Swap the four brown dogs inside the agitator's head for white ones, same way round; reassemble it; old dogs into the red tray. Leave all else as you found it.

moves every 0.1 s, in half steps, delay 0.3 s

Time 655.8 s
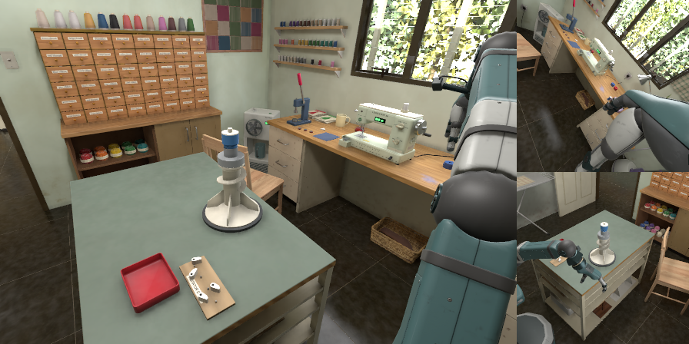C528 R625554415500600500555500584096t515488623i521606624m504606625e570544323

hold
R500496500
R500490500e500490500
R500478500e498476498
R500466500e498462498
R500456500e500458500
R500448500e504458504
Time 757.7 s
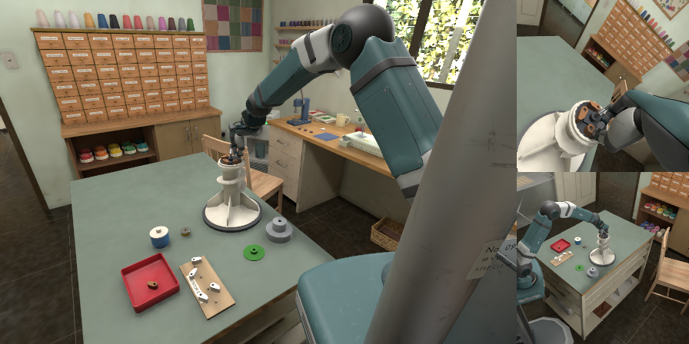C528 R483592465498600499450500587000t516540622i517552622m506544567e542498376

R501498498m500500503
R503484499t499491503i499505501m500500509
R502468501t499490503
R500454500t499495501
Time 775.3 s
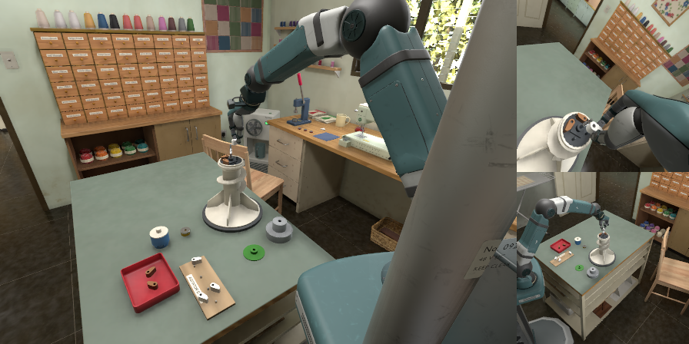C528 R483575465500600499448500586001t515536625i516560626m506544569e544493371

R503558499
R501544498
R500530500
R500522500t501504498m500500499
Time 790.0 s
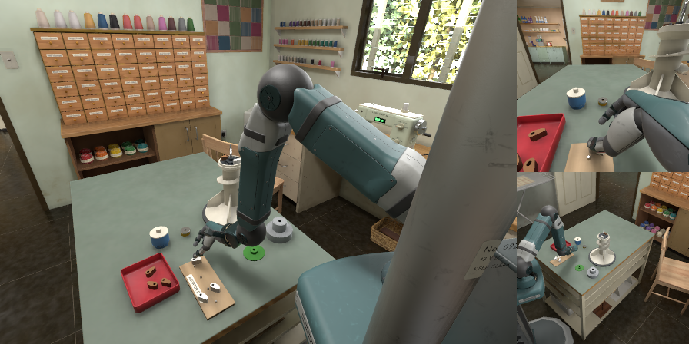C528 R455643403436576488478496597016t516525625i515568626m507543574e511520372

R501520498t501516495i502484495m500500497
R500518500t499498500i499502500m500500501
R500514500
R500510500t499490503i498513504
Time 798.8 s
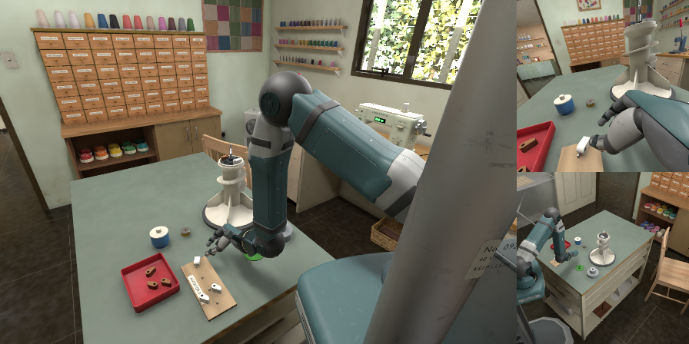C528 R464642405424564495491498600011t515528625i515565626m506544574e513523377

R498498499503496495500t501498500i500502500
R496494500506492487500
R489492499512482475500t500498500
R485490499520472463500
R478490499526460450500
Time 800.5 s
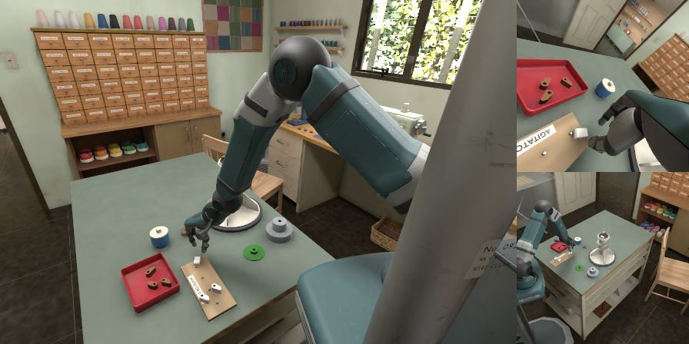C528 R457639404500600500419500558014t515526625i515567626m506544574e516509367

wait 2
R502500496497500496500t500492500i500508500
R505500494493500490500
R510500489488500483500
R514500484482500476500
R516500481479498470500
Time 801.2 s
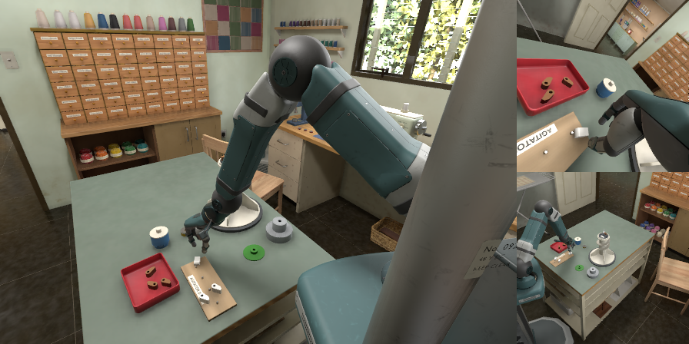C528 R457639404503600498419504558022t515521625i515573626m506544574e516509366

R516500481479498470500
R511500485484498477500
R509500491491500487500
R504510495494500493500
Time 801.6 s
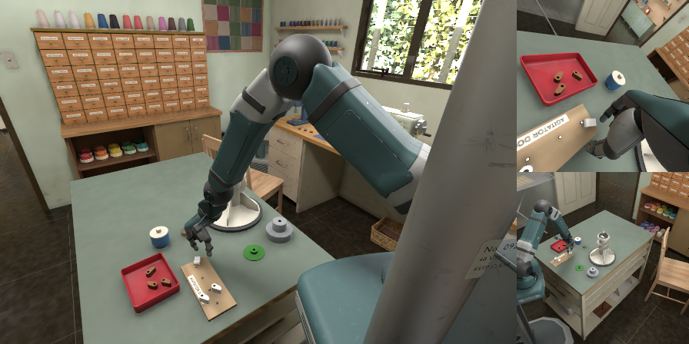C528 R461639400522596485421526555026t515518625i515575626m506544574e516509366

R501520498
R500526500
R500520500
R501512498
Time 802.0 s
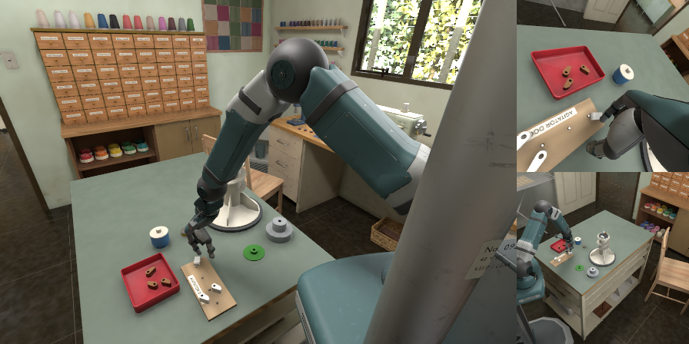C528 R462641398528594480423535554026t515518625i515575626m506544574e515511366

hold
hold
hold
hold
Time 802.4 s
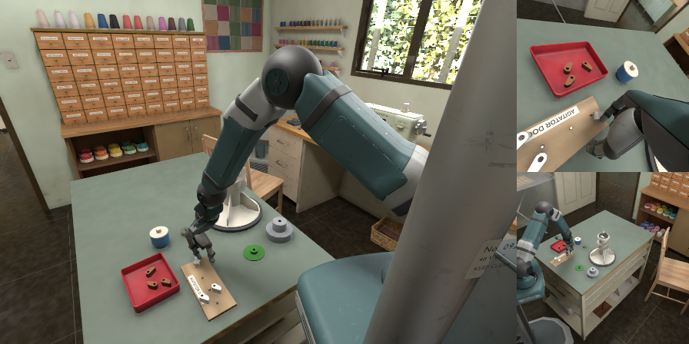C528 R462644398528594480423534554026t515518625i515575626m506544574e513513367

R500502500
R500504500
R500504500
R502504501
R504504502
R506504501
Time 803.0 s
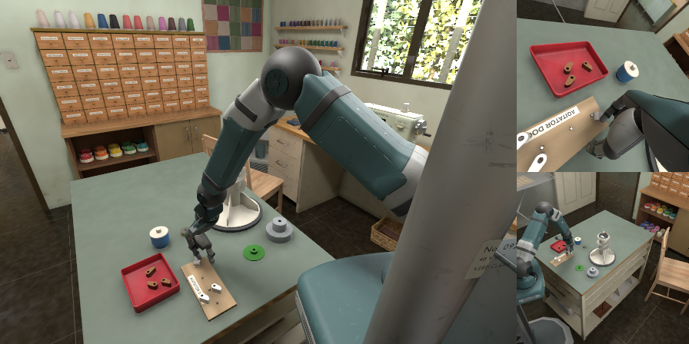C528 R462645398528594480423534554026t515518625i515574626m506544574e513513367

R507504499i499502500
R507504499i499503500
R506504501
R506502501500502500500i500504500
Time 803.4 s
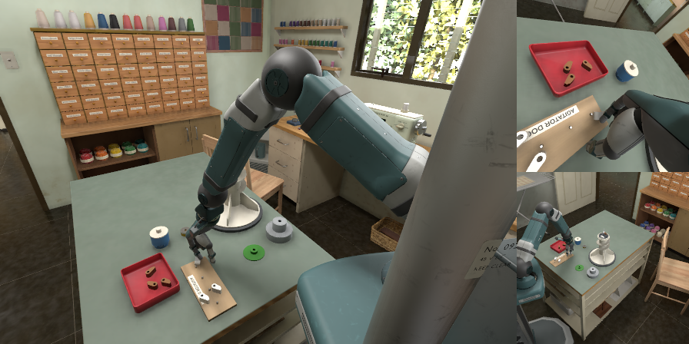C528 R463645398528594481423534554025t515518625i515573625m506544574e513513368

R506502501
R504502500
R504504500i500499500
R505504503
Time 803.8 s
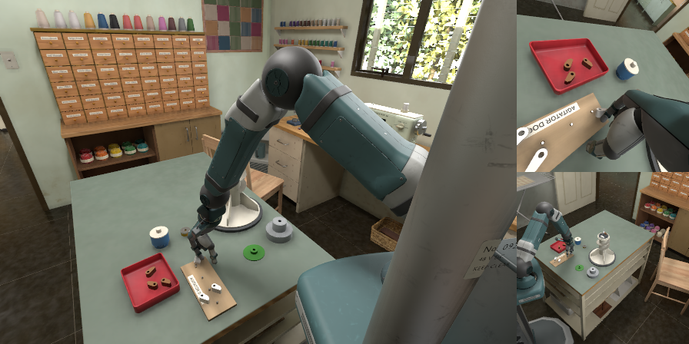C528 R464645398528594480423534554027t515518625i515577625m506544574e514513368

R505502503i500498500
R506502501
R509502500500502500500
R511500501
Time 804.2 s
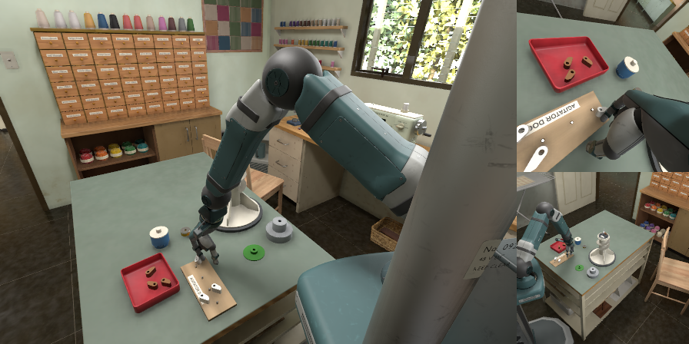C528 R465646398528594480423534554027t515518625i515576625m506544574e514513368

R508488502
R504478500
R504472500
R502472501
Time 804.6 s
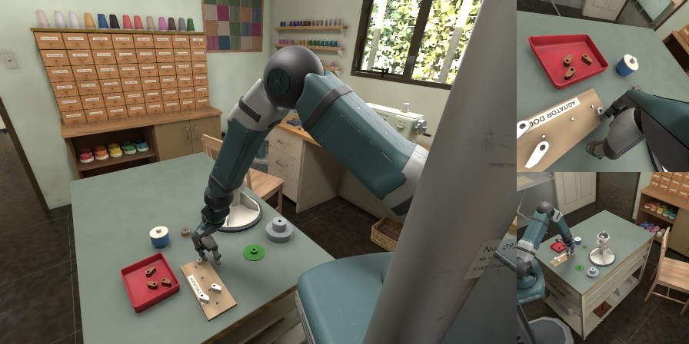C528 R467646398528594480424534555026t515518625i515575625m506544574e515512368

R502482501
hold
hold
hold
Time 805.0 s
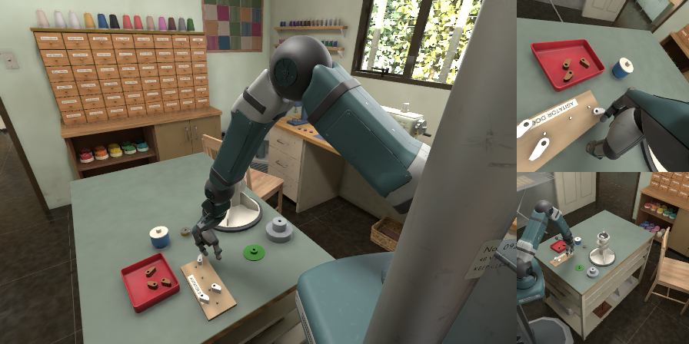C528 R467641398528594480424534555026t515518625i515575625m506544574e517508367

R499498502500506504500t500504499i500497500
R501498503502514510500t501512498i501489499m500500498
R504500506504526520500t500505499i500496499m500500499
R507502508504538529500t501513497i501488497m500500498
R508502511504550539500t500495501i500505501m500500501
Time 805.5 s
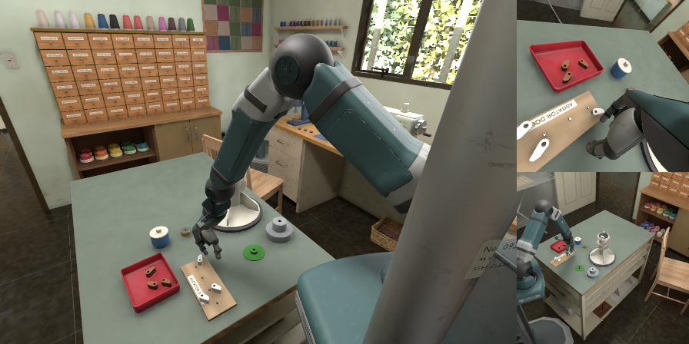C528 R467640399524595480425531559020t515522624i515572625m506544574e517508367

R507502512501558549500
R509502513500560555500i499507502m500500502
R511504514498558561500
R509506513495554562500
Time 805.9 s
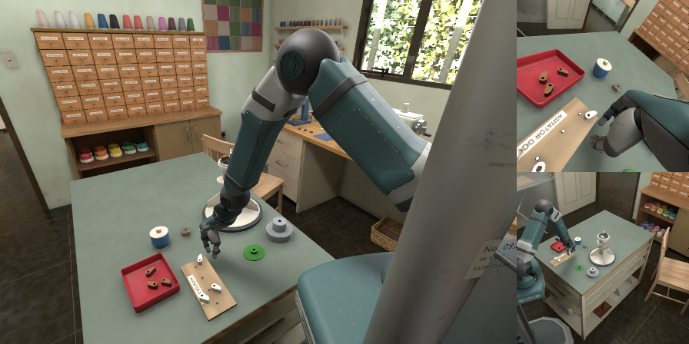C528 R467641401491597479443512581017t516525624i516570625m506544573e520507368

R509508513493548563500
R508508511493538557500
R507506510493530548500
R504506506495520535500
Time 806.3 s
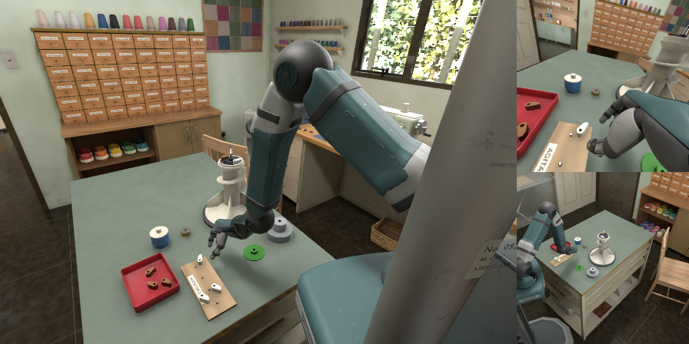C528 R467641404445583488476498597022t515521624i515573626m506543574e517513373

R503504504497512521500
R501502503499506511500
hold
R500502500500500500500
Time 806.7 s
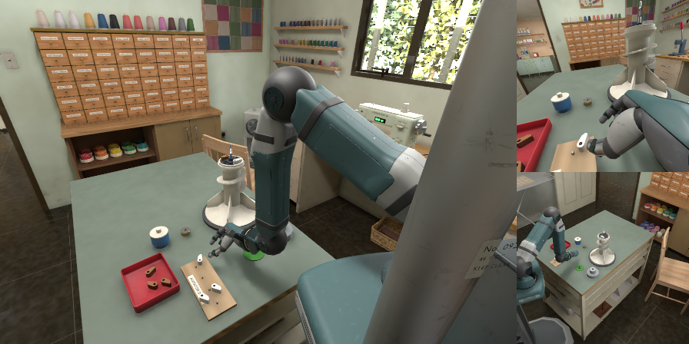C528 R467642405425566495492498600022t515521624i515572626m506543574e514522377

hold
R500500500
hold
hold
hold
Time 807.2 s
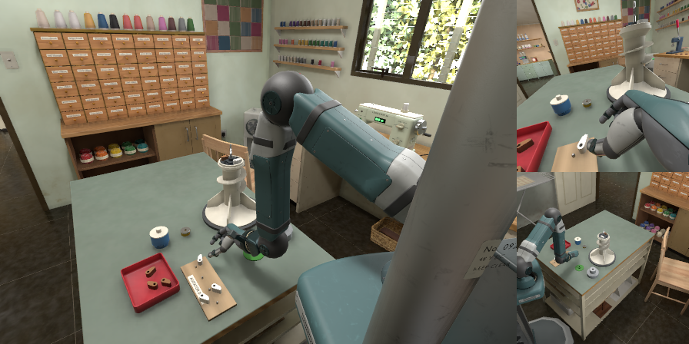C528 R467642405424564496493498600022t515521624i515572626m506543574e513523377

R493502497500498500500
R483504494500496500500
R469508490500494500500
R462510487500492500500
R468510489500494500500
R477506493500496500500
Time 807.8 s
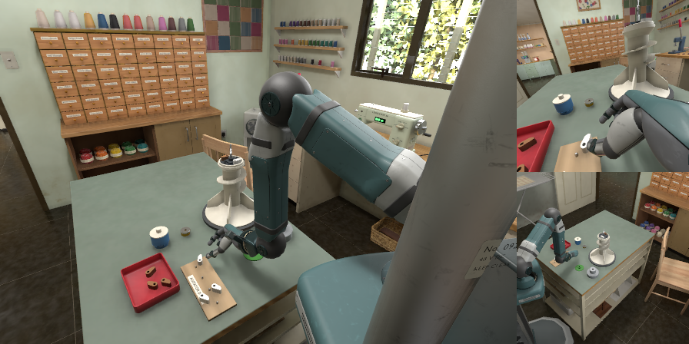C528 R464643404424564494491498600022t515521624i515572626m506543574e512524376

R488508497
R496512498
R500518500
R502520501
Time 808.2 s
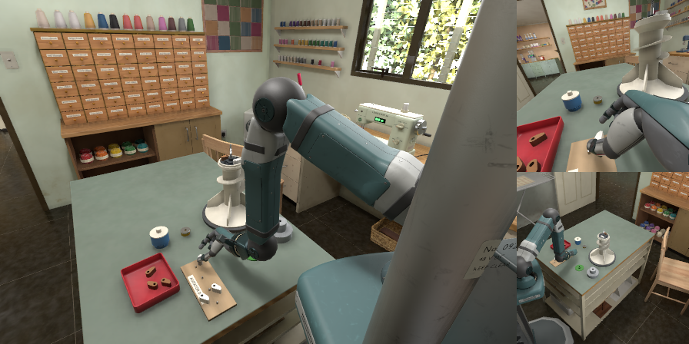C528 R459644403424564491487498599022t515521624i515572626m506543574e510526375

R500518500
R501516498
hold
hold
